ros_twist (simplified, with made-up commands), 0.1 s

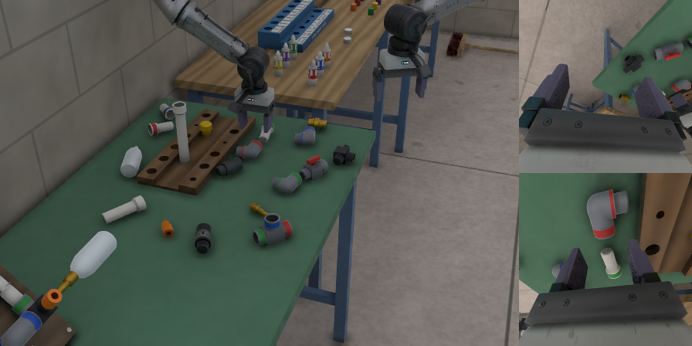R 271 -226 903, 0 0 -100, -44 -90 0, 59. L 435 108 1050, 0 0 -100, 0 -100 0, 94. Base. Camera 1817 -365 1730, -84 8 -53, 11 99 -3

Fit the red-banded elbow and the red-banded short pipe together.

right_twist: {linear: {x: -0.001, y: 0.004, z: -0.008}, angular: {x: 0.00, y: 0.00, z: 0.00}}
right_gripper: {position: 0.059}
left_twist: {linear: {x: 0.000, y: 0.000, z: 0.000}, angular: {x: 0.00, y: 0.00, z: 0.00}}
left_gripper: {position: 0.094}
cmd_vel: {linear: {x: 0.000, y: 0.000}, angular: {z: 0.00}}
